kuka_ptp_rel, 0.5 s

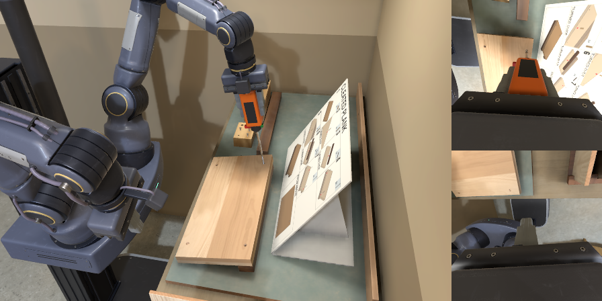R joints -3 -8 -14 105 -4 83 -11, 318 -292 260, 0 31 -95, 0 -95 -31, 0. L joints 1 17 26 96 -32 72 124, 456 153 241, 17 1 -99, 99 1 17, 42. Torso joints 523. Base. Camera 617 -713 798, -21 76 -61, 97 23 -6

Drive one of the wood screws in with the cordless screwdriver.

R: GRIP(1.2)
L: PTP_REL {A1 0.14, A2 0.20, A3 -0.16, A4 0.23, A5 -0.14, A6 -0.48, A7 -0.03}
L: GRIP(31.9)
